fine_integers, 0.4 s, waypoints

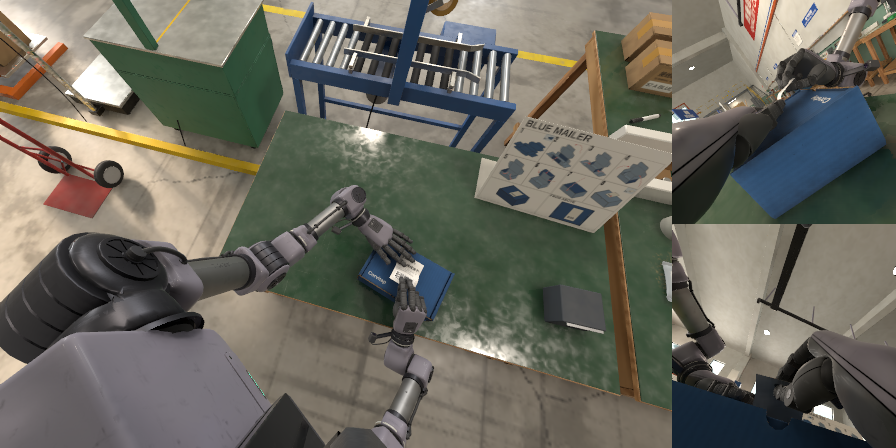R 417 -6 939, 72 68 -10, 16 -2 99, 0, tips 15 41 123, 21 53 125, 5 53 125, -12 43 55, -28 40 50. L 465 101 857, 3 -45 -90, -18 88 -44, 28, tips 55 -104 75, 30 -140 101, 5 -153 101, -20 -144 98, -44 -122 86. Base. Camera 198 41 1696, 25 27 -93, 73 -68 0
41691,-576,93892,9207,18231,17421,0,1506,4147,12338,2090,5266,12524,500,5312,12451,-1180,4306,5528,-2770,3991,5042,46470,10093,85654,2819,-30294,7156,2783,5523,-10397,7458,2990,-14020,10088,500,-15339,10150,-2007,-14439,9772,-4422,-12180,8558,0,0,0

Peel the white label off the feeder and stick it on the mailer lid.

41832,-579,93790,9210,18236,17419,0,1630,4876,12108,2095,4723,12330,500,5000,12317,-1170,4310,5521,-2749,3998,5035,46438,10126,83667,2826,-30316,7140,2748,5543,-10432,7482,2985,-14286,9725,500,-15372,10170,-1996,-14437,9781,-4444,-12177,8556,-2,0,1
